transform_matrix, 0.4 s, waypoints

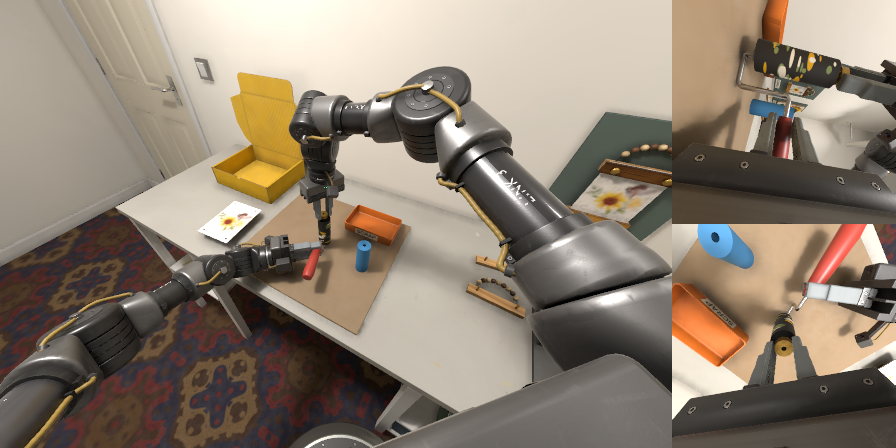R 647 -133 947, 0 0 -100, -29 96 0, 24. L 578 -93 879, -6 -100 0, 0 0 100, 22. Base. Head -16 44. Camera 130 -23 1413, 69 -20 -69, -27 -96 0
right matrix: -0.957 -0.290 0.000 0.647 -0.290 0.957 0.002 -0.133 0.000 0.002 -1.000 0.947; gripper: 0.024
left matrix: 0.998 0.001 -0.056 0.578 -0.056 -0.003 -0.998 -0.093 -0.001 1.000 -0.003 0.879; gripper: 0.022
base: 0.000 0.000 0.000
head: -0.277 0.768

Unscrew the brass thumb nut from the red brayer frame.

right matrix: -0.350 -0.937 -0.003 0.647 -0.937 0.350 0.002 -0.134 -0.001 0.004 -1.000 0.948; gripper: 0.009
left matrix: 0.998 -0.001 -0.056 0.577 -0.056 -0.001 -0.998 -0.093 0.001 1.000 -0.001 0.879; gripper: 0.000
